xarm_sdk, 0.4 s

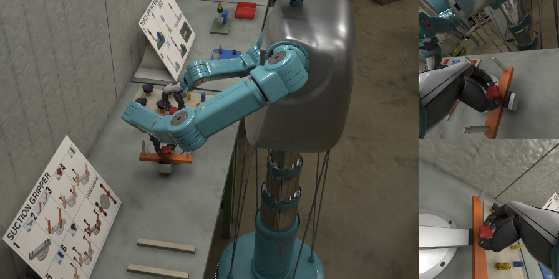R 429 -132 945, 0 0 -100, 88 -47 0, 32, tips 15 22 124, 25 70 125, 6 69 125. L 406 96 944, 0 0 -100, 55 84 0, 32, tips 15 -22 124, 25 -69 126, 6 -69 126. Base. Camera 20 1511 2167, 13 -77 -63, -99 -17 1
right.set_servo_cartesian([428.8, -131.9, 945.4, 179.9, 0.0, 62.1])
right.set_gripper_position(283)
right.move_thumb(14.7, 22.5, 124.1)
right.move_index(24.7, 69.7, 125.2)
right.move_middle(5.9, 69.1, 124.9)
left.set_servo_cartesian([405.9, 96.1, 944.2, -179.8, 0.2, 146.8])
left.set_gripper_position(283)
left.move_thumb(14.9, -22.3, 124.3)
left.move_index(24.6, -69.5, 125.8)
left.move_middle(5.8, -69.0, 125.7)
base.move(0.0, 0.0, 0.0)

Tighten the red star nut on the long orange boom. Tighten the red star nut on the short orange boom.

right.set_servo_cartesian([428.9, -131.9, 945.2, 179.9, -0.1, 66.8])
right.set_gripper_position(341)
right.move_thumb(14.7, 19.0, 124.3)
right.move_index(24.7, 73.9, 125.3)
right.move_middle(5.8, 73.3, 125.0)
left.set_servo_cartesian([405.8, 96.8, 945.0, -179.9, 0.2, 151.4])
left.set_gripper_position(339)
left.move_thumb(14.7, -19.2, 124.5)
left.move_index(24.7, -74.1, 126.0)
left.move_middle(5.8, -72.8, 126.0)
